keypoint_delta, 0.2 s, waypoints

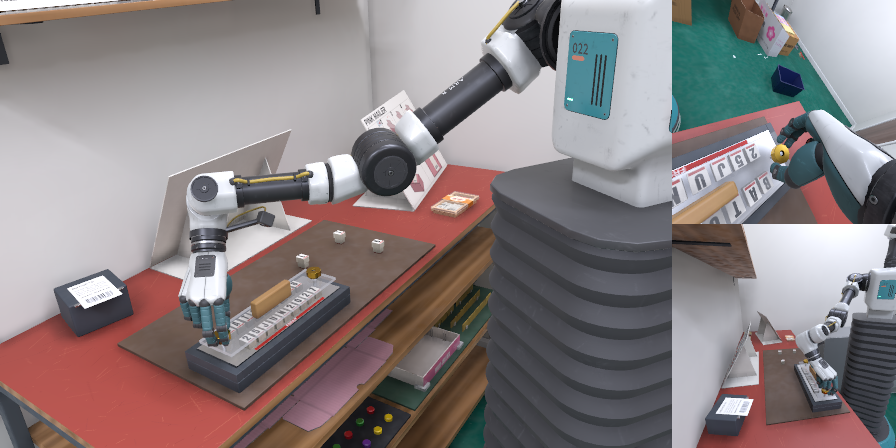R -238 546 824, 0 100 0, -2 0 -100, 31, tips 15 23 124, 24 69 125, 6 70 125, -10 40 66, -21 39 59. Base. Camera 637, -3 40 92, 100 7 0

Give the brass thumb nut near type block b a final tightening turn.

R500503501499500493499500506t500503500i500495500m500495500r500500500l499500499 B500500500
